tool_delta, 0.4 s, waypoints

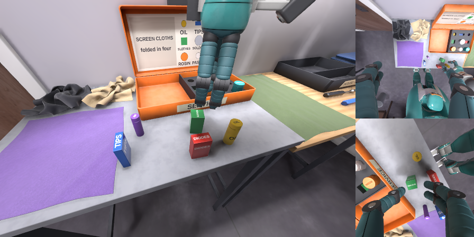R 56 110 196, -1 100 1, -23 1 -97, 37, tips 0 -28 146, 12 26 147, -12 26 147. L -240 -242 241, 0 100 0, 97 0 26, 126, tips 0 75 145, 12 -74 147, -12 -74 147. Base. Head -15 42. Camera 228, 0 67 74, 100 0 0

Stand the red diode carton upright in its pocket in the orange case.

R500553505499500455501t500500500i500501500m500500501 L500500500
